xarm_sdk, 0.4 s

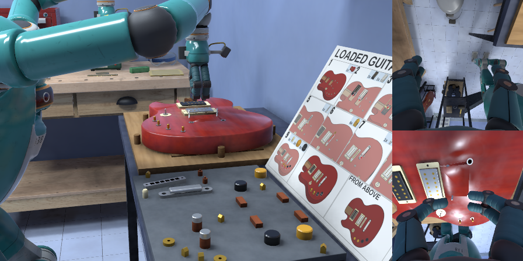R 536 -71 957, 1 -1 -100, -3 -100 1, 33, tips 0 -25 129, 12 25 131, -12 25 131. L 341 417 1026, 1 0 -100, 0 -100 0, 126, tips 0 75 145, 12 -74 147, -12 -74 147. Base. Camera 287 -1158 1209, 21 93 -29, 98 -22 0
right.set_servo_cartesian([536.3, -70.9, 956.5, 179.2, -0.3, -2.0])
right.set_gripper_position(222)
right.move_thumb(0.0, -25.1, 129.4)
right.move_index(11.5, 24.9, 130.6)
right.move_middle(-11.5, 24.8, 130.6)
left.set_servo_cartesian([340.6, 417.5, 1025.7, -179.9, -0.3, 0.0])
left.set_gripper_position(850)
left.move_thumb(0.0, 75.1, 145.4)
left.move_index(11.5, -74.1, 146.5)
left.move_middle(-11.5, -74.1, 146.5)
base.move(0.0, 0.0, 0.0)

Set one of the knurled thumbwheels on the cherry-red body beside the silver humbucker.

right.set_servo_cartesian([518.8, -171.5, 960.4, 179.2, 0.1, -5.7])
right.set_gripper_position(165)
right.move_thumb(0.0, -20.6, 127.4)
right.move_index(11.5, 17.8, 128.6)
right.move_middle(-11.5, 17.7, 128.6)
left.set_servo_cartesian([340.7, 417.4, 1025.8, -179.9, -0.3, 0.0])
base.move(0.1, 0.0, 0.0)
